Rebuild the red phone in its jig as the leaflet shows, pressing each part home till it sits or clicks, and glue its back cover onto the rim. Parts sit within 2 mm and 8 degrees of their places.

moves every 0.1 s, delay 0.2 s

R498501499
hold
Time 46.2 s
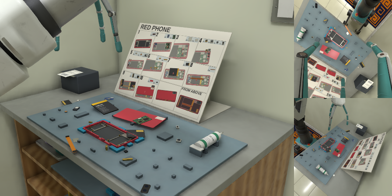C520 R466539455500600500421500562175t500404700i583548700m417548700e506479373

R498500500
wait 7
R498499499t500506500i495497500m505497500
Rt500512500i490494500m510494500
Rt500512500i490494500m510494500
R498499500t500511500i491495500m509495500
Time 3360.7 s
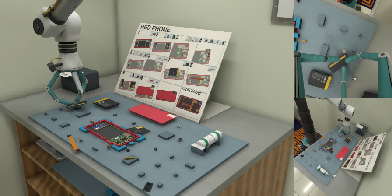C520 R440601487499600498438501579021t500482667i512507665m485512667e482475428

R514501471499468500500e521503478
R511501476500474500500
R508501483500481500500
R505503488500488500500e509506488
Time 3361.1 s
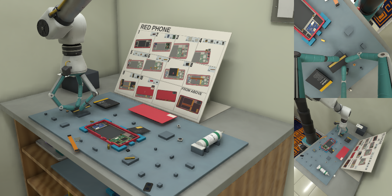C520 R445601477499600497412501548021t500482667i512507665m485512667e490474421

R501504494500493500500e505512491
R500506496e503515492
R499507499e500512496
R499507500e499511497
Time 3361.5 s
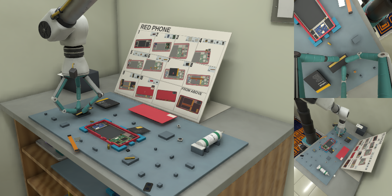C520 R447602473500600497406501535021t500482667i512507665m485512667e494475417

Re498507500
R498503499
Rt500501499i503501500m501497498
Rt500494500i509505502m494500500
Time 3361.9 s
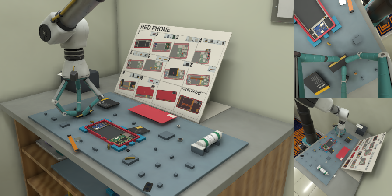C520 R448604473500600497406501535021t500482667i512507665m485512667e494478416

Rt500489501i513507502m490503501
Rt500489501m490504501
Rm495503500
Rt500499500i502501500
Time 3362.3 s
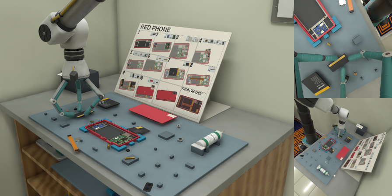C520 R447604473500600497406501535040t500473667i522513667m477513668e494478416

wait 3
R498493499
R499484499
R499473497
R501468492500502500500
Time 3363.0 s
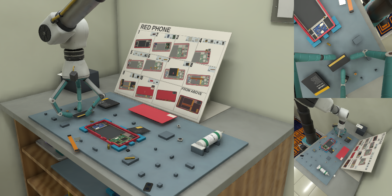C520 R447604473500600497406501535046t500470668i526514667m474515667e494478416

R506471477500506500500
R512478459500511499500
R518485443500515499500e532487455
R520489434499517499500
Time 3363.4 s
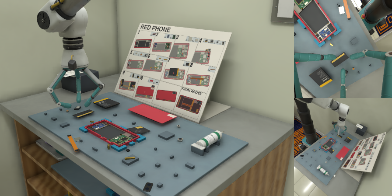C520 R448594471500600497407501537046t500470668i526514667m474515667e498472413

R521491431499518500500e532500436
R520491431499518500500e530509426
R521492430499518500500
R521491431500518499500e520510417
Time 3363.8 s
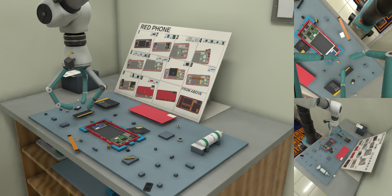C520 R455589451500600498415501553046t500470668i526514667m474515667e509469396

R521492431500519499500e514508413
R520493431500518499500e508506411
R519495430500518499500e500506409
R518498429500517499500e494501408
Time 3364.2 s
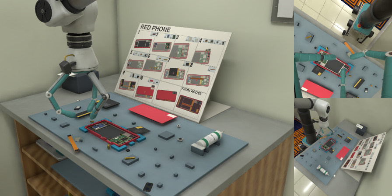C520 R463586428500600498428501570046t500470668i526514667m474515667e517473369

R517502429500517499500
R516506429500516499500
R515508429500516499500e476489414
R515510429501516500500e471483419
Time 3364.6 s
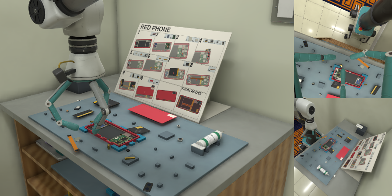C520 R470585405500600498444501583046t500470668i526514667m474515667e516474338

R515509430501515500500
R514509435501514499500
R511508444501512499500
R509507454501511499500
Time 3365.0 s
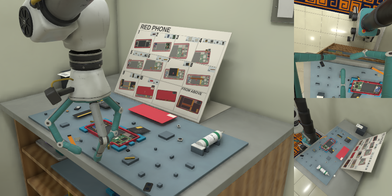C520 R476588382500600499460501592046t500470668i526514667m474515667e508469310

R506505467501508500500
R503503477500505500500
R501502488
hold
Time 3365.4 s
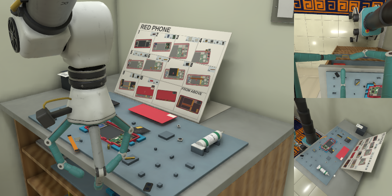C520 R480590365500600500472500596046t500470668i526514667m474515667e499461295

hold
hold
hold
hold
hold
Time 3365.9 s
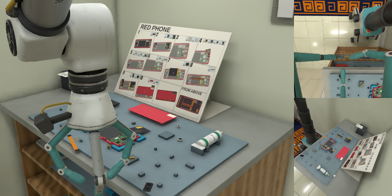C520 R481590362500600500474500597046t500470668i526514667m474515667e497460293

hold
hold
R499501500
hold
hold
R498501500
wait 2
R506501497500495500500
R516501494500488500500
R533501488500476500500
R545500483500467500500
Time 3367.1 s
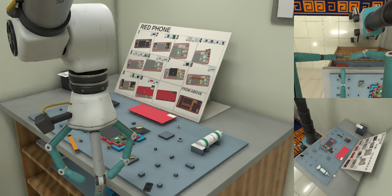C520 R481590362500600500473500596046t500470668i526514667m474515667e497460293

R555500481500460499500
R559500479500457499500
R560500479500456499500
R559500479500457499500
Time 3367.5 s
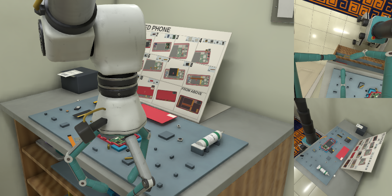C520 R494590358500600500444500583046t500470668i526514667m474515667e494456289

R554500482500461499500
R546500485500466499500
R533500488500474499500
R522500492500482499500
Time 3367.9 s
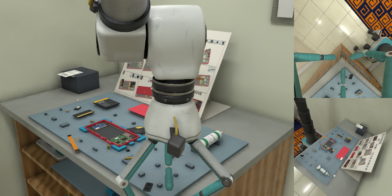C520 R515590351500600501412500547046t500470668i526514667m474515667e492453287

R511500495
R504500498499496500500
hold
hold
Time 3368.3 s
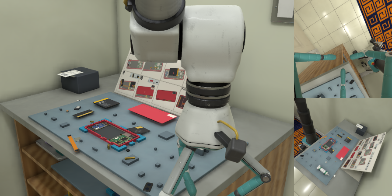C520 R524590348500600501403500524046t500470668i526514667m474515667e493452288

R498500500500500499500
hold
hold
hold
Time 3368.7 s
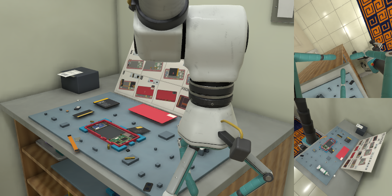C520 R525590348500600500403500523046t500470668i526514667m474515667e493453288

R496500506500501500500
R493499515500503500500
R488496532500507500500
R484494546500511500500
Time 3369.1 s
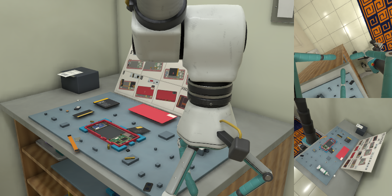C520 R525590348500600500403500523046t500470668i526514667m474515667e493452288

R481492558500514500500
R478492562500515500500
R478491565500515500500
R477491564500515500500
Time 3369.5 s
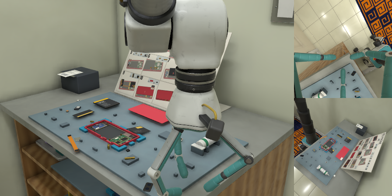C520 R520588361500600500406500533046t500470668i526514667m474515667e497456292

R478491563500515500500
R479492560500514500500
R482493552500512500500e521518542
R484494543500510500500
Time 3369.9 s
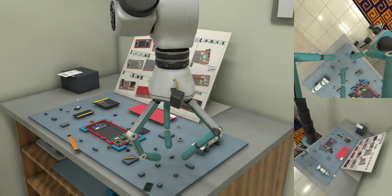C520 R513585382500600500413500549046t500470668i526514667m474515667e505464303

R488496531500507500500
R492497520500505500500
R495499511
hold
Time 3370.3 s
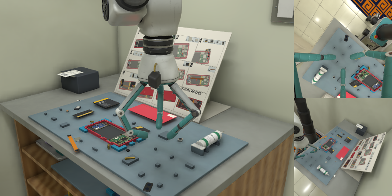C520 R508583398500600500420500560046t500470668i526514667m474515667e510469315

hold
hold
Ri500500501m500500501
Rt500492510i506504510m494504510
Rt500471525i524514525m476514525
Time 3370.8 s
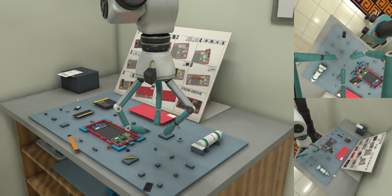C520 R507582401500600500421500562046t500470668i526514667m474515667e511469317

Rt500449529i543525529m456525529
Rt500452518i546527518m454526518
Rt500473506
Rt500486500i512507500m488507500
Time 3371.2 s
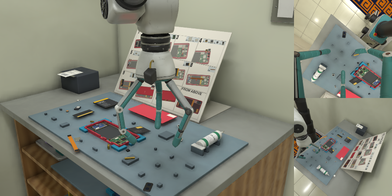C520 R507583401500600500421500562112t500436695i554531694m446531694e511469317

Rm497502500
hold
R498500500500499500500t500503500i497498500m503498500
R497501505500495500500t500509500i492495500m508495500
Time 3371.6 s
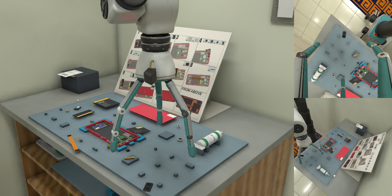C520 R507583401500600500421500562175t500404700i583548699m416548699e511469317

R496502512500490500500t500512500i490494500m511494500
R493504523499481501500t500512500i490494500m510494500
R491506533498472502500t500512500i490494500m510494500
R489506541498466502500t500511500i490494500m510494500
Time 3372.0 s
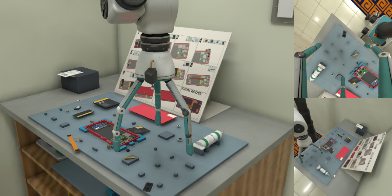C520 R507583402500600500419500558161t500413700i575543700m425543700e511470319

R489507544499463503500t500511500i490494500m510494500
R489506545499462503500t500511500i490494500m510494500
R488507545499461503500t500511500i490494500m510494500
R488507545499461503500t500511500i490494500m511494500e506508555
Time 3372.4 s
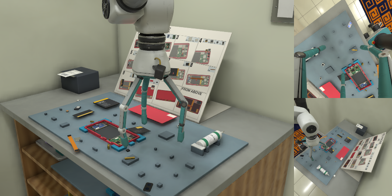C520 R504585414498600498404498527130t500429700i562535700m438535700e515474331

R488507545500461504500t500512500i490494500m511494500e503507555
R489506545500462504500t500512500i490494500m511494500e501505554
R489506543501464504500t500512500i490494500m510494500e499505551
R490506538501468504500t500512500i489494500m510494500
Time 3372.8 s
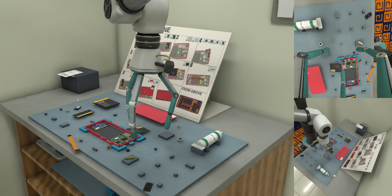C520 R501587429495600495402494482099t500444700i549528700m452528699e517477348

R491505531501473503500t500511500i490495500m509495500
R493504522501481502500t500505499i494497499m506497499
R495505514501487501500t500502500i499499500m501499500
Rt500502500i498499500m502499500
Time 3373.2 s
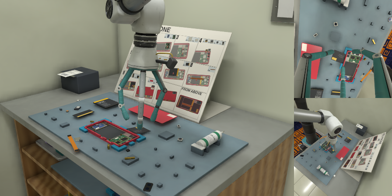C520 R497589442492599493416489447068t500460700i535520700m465520700e516479363

R498503502t500507499i492496499m507496499
Rt500502500i497499500m503499500
R498500500500500500500t500498500i501501500m498501500
R498500500i504502501m496502501
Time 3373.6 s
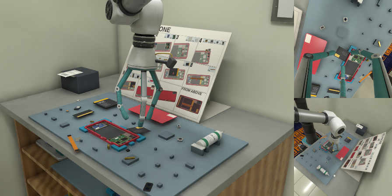C520 R496590446492599493423489437057t500465699i530518699m470517699e515480367

hold
hold
hold
hold
hold
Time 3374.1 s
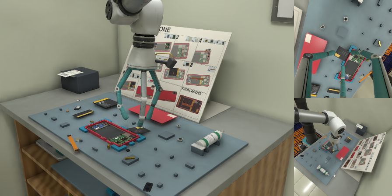C520 R496590446492599493423489437061t500463699i532518700m468518700e515480367

R499500499
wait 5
R498506500
R498511500
R498515500499500501500
R498515500
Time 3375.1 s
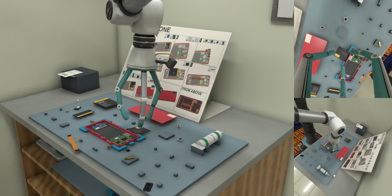C520 R496591446492599493423489437061t500463699i532518700m468518700e515480367

R498513499
R498511499
R498507499
hold
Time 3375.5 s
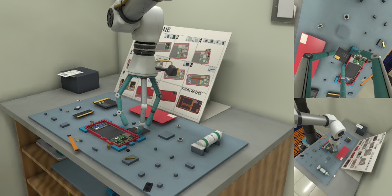C520 R496595446490599492423487437061t500463699i532518700m468518700e515482369

hold
Rt500504500i496497500m504498500
hold
Rt500504500m504498500
Rt500500501i499500500m501500500
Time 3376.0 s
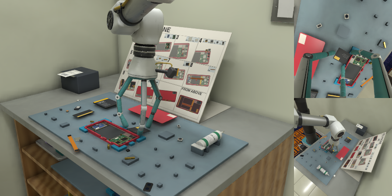C520 R496596446491599492423487437060t500464699i532518700m468518700e514483369

Rt500504500i494496499m506497499
Rt500504499
Rt500505499i494496499m505496499
Rt500499501i500500501m498501501
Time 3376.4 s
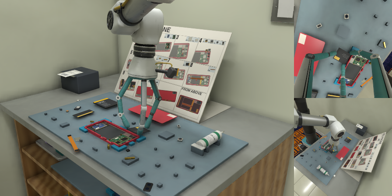C520 R496596446491599491423487438049t500469699i528516699m474515699e514483369

Rt500499501i500500501m500500501
Rt500503499i495498499m505498499
Rt500505499m506497499
hold
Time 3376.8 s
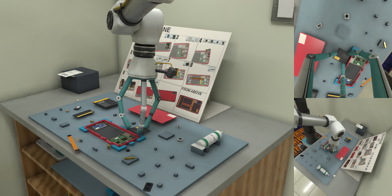C520 R496596446491599492423487437045t500471700i525514699m476514699e514483369

Ri496498500m502499500
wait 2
Rt500499501i498500501m496502501
hold
Rm495502502
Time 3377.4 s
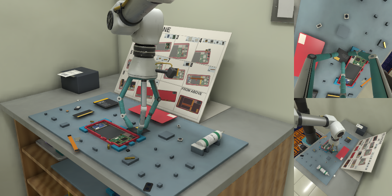C520 R496596446491599492423487437036t500475699i524513699m481511698e514483369

hold
R498501499i498499500m496502501
R498500499m496502501
R498497499i498499500
R498495500
R499492500i499500500m498501501
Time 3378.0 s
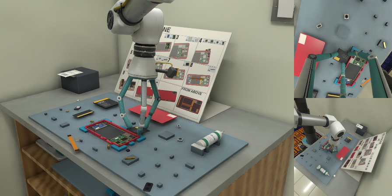C520 R496596446491599492423487437039t500474700i523513700m478513699e514483369

R499490500i501500500m501499500
R499490499m502499500
R498492499m502499499
R498495499
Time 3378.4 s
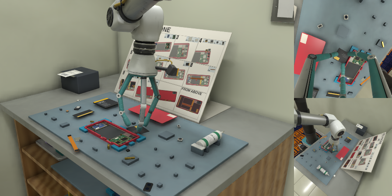C520 R496594446491599492423488437040t500474700i522512700m475514700e515482368

hold
hold
hold
R498496500500500499500t500497500i502502500m498501500
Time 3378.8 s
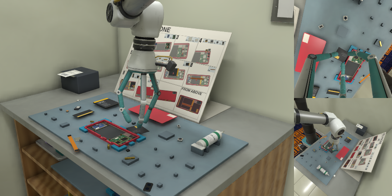C520 R496592446491599492423488437039t500474700i522512700m477513699e515481368

R498493500t500492500i507505500m493504500
Rt500489500i509506500m491505500
R499497500500500499500
Rt500497500m497502500
hold
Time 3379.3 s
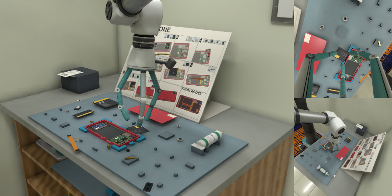C520 R496590446491599492423488438054t500466700i529517700m471517699e515480368

R498500499
hold
hold
hold
R498505501501500500500t500503500i497498500m502499500
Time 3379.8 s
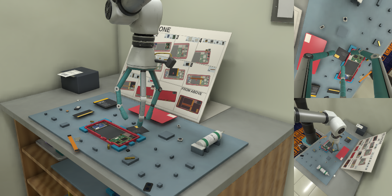C520 R496590446492599492423488438061t500463700i532519700m468518699e515480368

R498510502502500501500t500509500i493495500m507496500
R498514502502500502500t500512500i489494500m510494500
R498514502502500502500t500511500i490494500m510494500
R498510501t500504499i495497499m504498499
Rt500505498i494496498m506497498
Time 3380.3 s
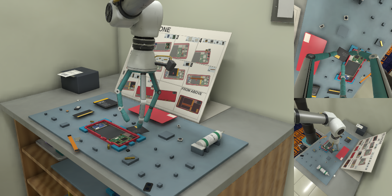C520 R496592446491599493423489437044t500472700i525514700m475515699e515481367

Rt500501500i499500500m500501500
Rt500504500i496498499m504498500
Rm503498500
R499501499t500499501i501501501m500500501
